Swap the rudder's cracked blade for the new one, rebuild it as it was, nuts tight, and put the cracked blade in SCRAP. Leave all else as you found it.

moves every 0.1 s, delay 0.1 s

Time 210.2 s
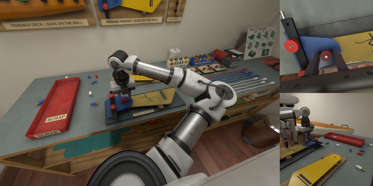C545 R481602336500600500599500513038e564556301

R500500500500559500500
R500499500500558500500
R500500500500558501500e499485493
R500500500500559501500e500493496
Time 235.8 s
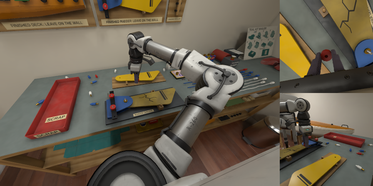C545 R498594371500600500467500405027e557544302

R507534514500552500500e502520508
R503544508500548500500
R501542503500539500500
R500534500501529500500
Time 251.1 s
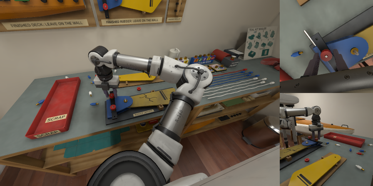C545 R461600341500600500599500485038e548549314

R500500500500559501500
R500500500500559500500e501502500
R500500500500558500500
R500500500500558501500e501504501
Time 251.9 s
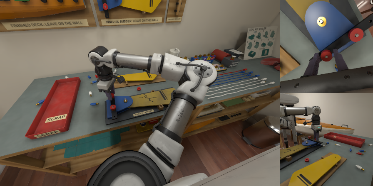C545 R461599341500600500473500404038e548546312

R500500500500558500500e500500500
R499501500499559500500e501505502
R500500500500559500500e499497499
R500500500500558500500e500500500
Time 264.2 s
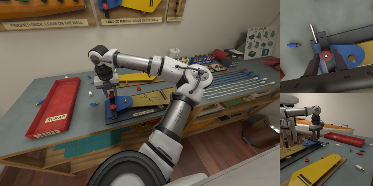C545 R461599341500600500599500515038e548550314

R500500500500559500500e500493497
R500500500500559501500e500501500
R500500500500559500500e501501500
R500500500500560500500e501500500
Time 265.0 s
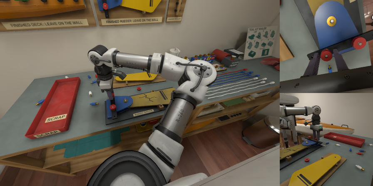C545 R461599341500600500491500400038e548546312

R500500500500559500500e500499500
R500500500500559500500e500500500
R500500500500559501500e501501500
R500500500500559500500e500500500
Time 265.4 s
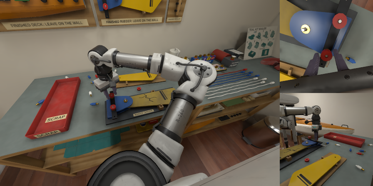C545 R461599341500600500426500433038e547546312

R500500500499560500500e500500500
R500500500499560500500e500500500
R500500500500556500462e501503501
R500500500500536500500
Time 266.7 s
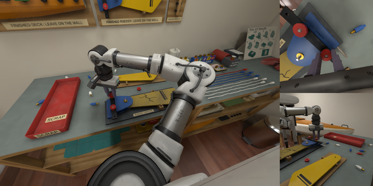C545 R461599341500600500400500505027e548549314

R500500500500445500500
R501500500500445500500
R501500500500445500500e500506502
R501500500501445500500
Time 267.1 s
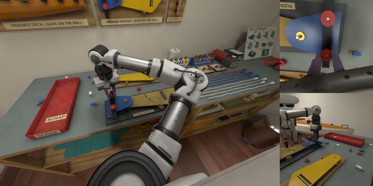C545 R461599341500600500420500439027e548555316

R501500500501445500500e500504501
R501500500500445500500e500497499
R501500500500445500500
R501500500501445500500e501499499
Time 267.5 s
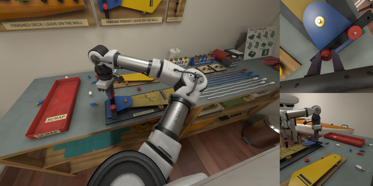C545 R461599341500600500487500401027e548556316

R501500500501445500500e502498498
R501500500501445500500e501500499
R501500500501444500500e501497498
R501500500501444500500
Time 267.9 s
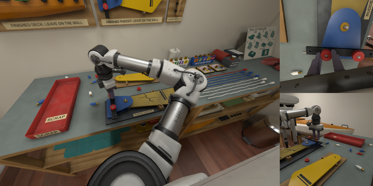C545 R461599341500600500562500422027e548556316

R501500500501445500500e501499499
R501500500500445500500e501498499
R501500500501445500500e500501500
R501500501501445500500e500498499
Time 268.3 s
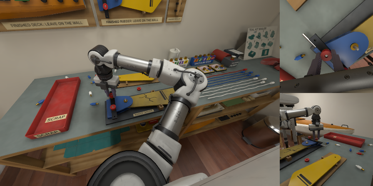C545 R461599341500600500600500500027e548556316

R501499500500449500500
R500498500500467500500
R500497500500487500500
hold
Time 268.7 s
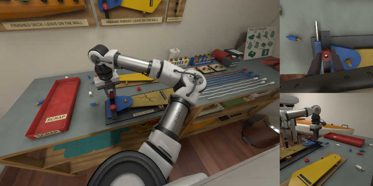C545 R461598341500600500588500547027e547557316

hold
hold
R500492501
R500484501500503500500e498489498
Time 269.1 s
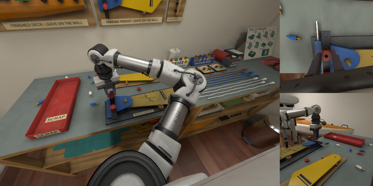C545 R461597341500600500588500547027e547557316

R502485505500521500500e499483495
R503491509500541500500e500478492
R504495514500552500500e500479492
R505497516500555500500e500481492
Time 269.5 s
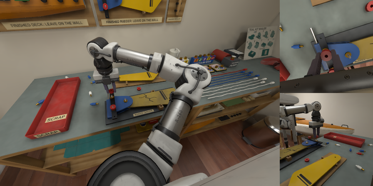C545 R463592345500600500600500500027e547548314

R506499518500556501500e499482492
R506500519500556501500e499492497
R506500519500556500500e498499501
R506500519500557500500e497496500
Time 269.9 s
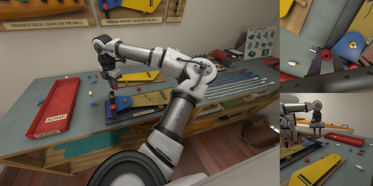C545 R465592352499600500576500435027e546544312

R506500518500557500500e497500502
R506501518500556500500e497501503
R505505517500556500500e497500502
R505506517500556500500e498504503
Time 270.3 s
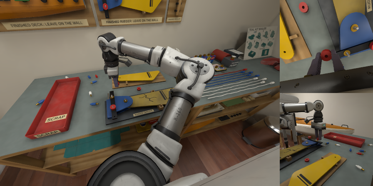C545 R467593360500600500494500400027e545543313

R505509515500556500500e498504503
R505513513500557500500e499502502
R503517511500557500500e500508504
R502522508500556500500e501510504
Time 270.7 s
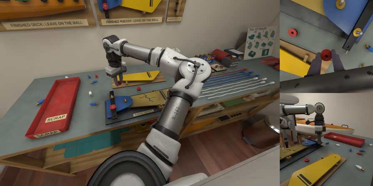C545 R469597365500600500430500429027e544545314

R501530505500556500500
R501534502500555500500
R500533501500550500500
R500529500500542500500
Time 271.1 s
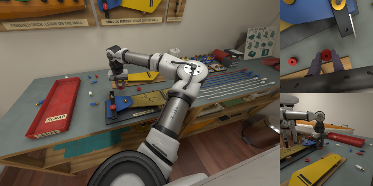C545 R470609367500600500400500500027e544547315

R500521500500526500500
R500513500500510500517
R500506500
hold
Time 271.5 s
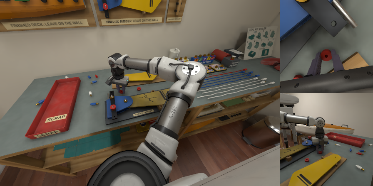C545 R470617367500600500405500531027e544548316

hold
hold
hold
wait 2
R500492500
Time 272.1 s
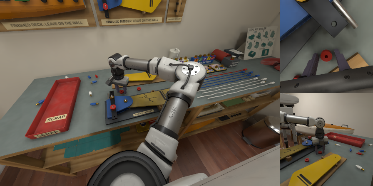C545 R470617367500600500405500531044e544548316

R500483500500501500500
R500472500500506500500e501499499
R500464499500511500500e502501499
R500457492500517500500e503498497
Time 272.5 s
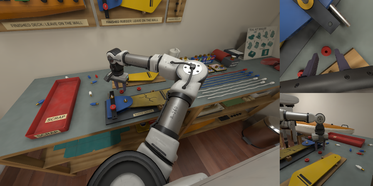C545 R470607367499600500408500538044e545547315

R500454483500521500500e503488492
R499465467500523500500e508485487
R498480454500523500500e514494487
R497492447499521500500e517498486
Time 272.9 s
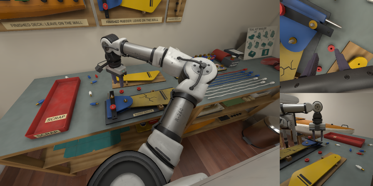C545 R469593357500600501422499562044e547543312

R497499444499520500500e515496485
R496501443499519500500e514502489
R496501444499519500500e512501490
R497501452499517500500e509495489
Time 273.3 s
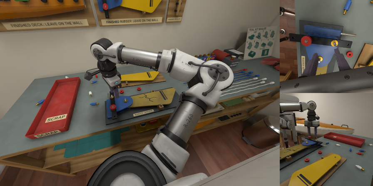C545 R468592334500600501443499582044e553543306

R498501462499513500500e505491489
R499500478499507500500
hold
hold
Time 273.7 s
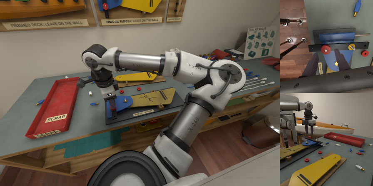C545 R467591321500600500456500590044e556540302

R500501500
R500502500500498500500
R500509500500489500500
R500517500500480500500
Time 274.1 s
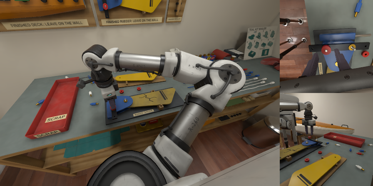C545 R467592321500600500454500589044e556540302

R500520500500483500500
R500518500500492500460
R500510500500498500460
R500504499500499500460
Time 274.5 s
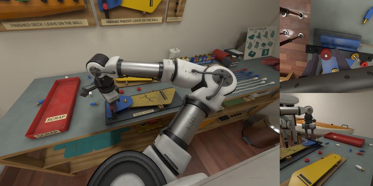C545 R467600321500600500438500578044e557546305

R500501500500500500462
R500500500500500500500
hold
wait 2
R500500500500477500500
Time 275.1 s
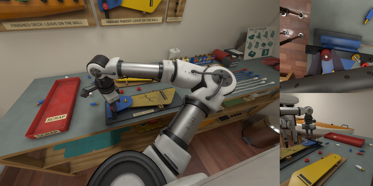C545 R467600321500600500438500578027e557546305

R500500500500454500500e500525512
R500500500500444500500
R500500500500443500500e499518508
R500500500500443500500e500508503
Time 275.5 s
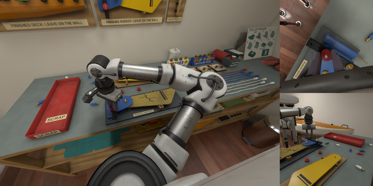C545 R467600321500600500407500537027e556554308

R500500500500443500500e499502501
R500500500500443500500e500502501
R500500500500443500500e501496498
R500500500500443500500e501501500
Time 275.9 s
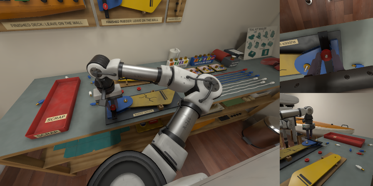C545 R467600321500600500410500457027e556556309

R500500500500443500500e500500500
R500500500500442500500e500505502
R500500500500442500500e502499499
R501500500500443500500e502500499
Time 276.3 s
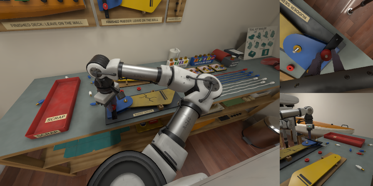C545 R467600321500600500470500404027e556556310

R501500500500443500500e501499499
R500500500500443500500e501503501
R500500500500443500500e502499499
R500500500500443500500e501496498
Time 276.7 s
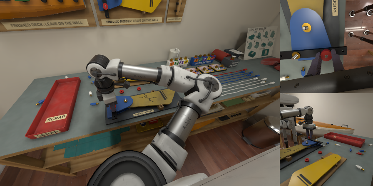C545 R467600321500600500550500413027e556556310

R500500500500443500500e501501500
R500500501500443500500e501501500
R500500501500442500500e501503501
R500500501500443500500e501496498
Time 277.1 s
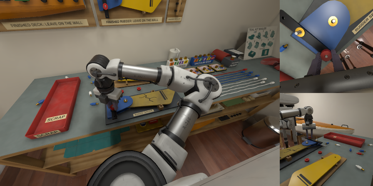C545 R467600321500600500598500478027e556556309

R500500501500443500500e501501500
R500500501500443500500e501499499
R500500501500443500500e500505502
R500500500500443500500
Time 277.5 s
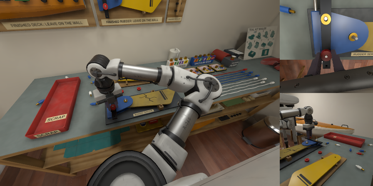C545 R467600321500600500576500565027e556556309

R500500500500446500511
R500500500500465500500
R500500500500485500500
hold
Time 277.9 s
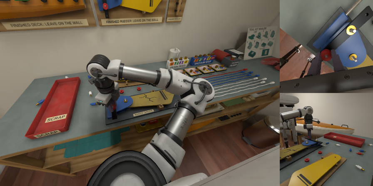C545 R467600321500600500526500596031e555563312

hold
hold
hold
R500500500500524500500
R500500500500547500500e503477491
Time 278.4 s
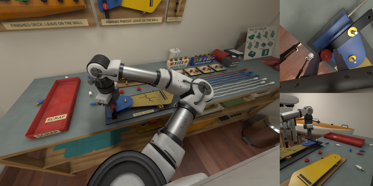C545 R467600321500600500526500597038e555562312

R500500500500558500500
R500500500500558501500
R500500500500558501500e503472486
R500500500500558500500
